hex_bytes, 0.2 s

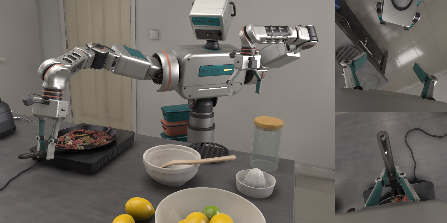R -392 443 951, -10 96 -28, -94 0 34, 26. L 351 339 1382, 0 100 0, 92 0 40, 144. Camera 1387, 1 29 96, 100 -2 0

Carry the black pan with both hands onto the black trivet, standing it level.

7E68B67F87BB8008E1FFF7F27808298827E37FF000
